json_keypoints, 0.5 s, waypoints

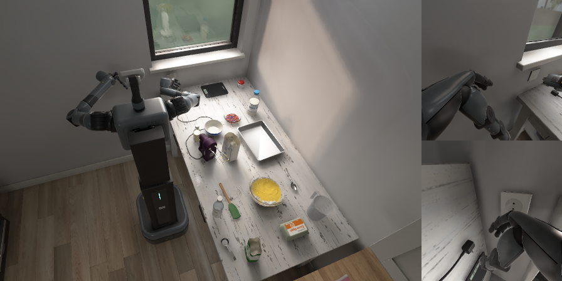R 676 -377 107, -8 -77 -63, 99 2 -15, 57, tips 17 10 123, 27 83 125, 6 83 124, -13 40 67. L 662 40 257, -8 -59 -80, -99 15 -1, 96, tips 17 13 122, 29 -105 124, 6 -107 125, -18 -107 121. Base. Camera -1008 20 1552, 57 -25 -78, -33 -94 6
{"right": {"points": [685.2, -285.0, 183.3, 637.8, -378.1, 113.0, 713.6, -376.7, 101.8], "thumb": [17.2, 10.0, 123.4], "index": [26.9, 83.1, 124.7], "middle": [5.6, 83.3, 124.2], "ring": [-13.1, 40.1, 66.7]}, "left": {"points": [671.9, 111.4, 353.5, 604.4, 49.2, 256.8, 719.0, 31.5, 257.8], "thumb": [17.2, 13.5, 121.7], "index": [28.9, -104.8, 123.9], "middle": [5.6, -107.1, 124.5], "ring": [-18.0, -106.7, 121.1]}, "base": [0.0, 0.0, 0.000]}

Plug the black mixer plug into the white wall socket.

{"right": {"points": [696.6, -345.9, 109.9, 645.5, -437.2, 39.7, 721.5, -439.0, 28.8], "thumb": [17.3, 9.7, 123.4], "index": [26.9, 82.5, 124.7], "middle": [5.6, 83.3, 124.3], "ring": [-13.1, 40.1, 67.1]}, "left": {"points": [672.2, 111.5, 353.4, 604.7, 49.3, 256.7, 719.3, 31.6, 257.7], "thumb": [17.1, 13.5, 122.6], "index": [29.0, -106.3, 123.7], "middle": [5.6, -106.6, 124.5], "ring": [-17.8, -106.9, 121.0]}}
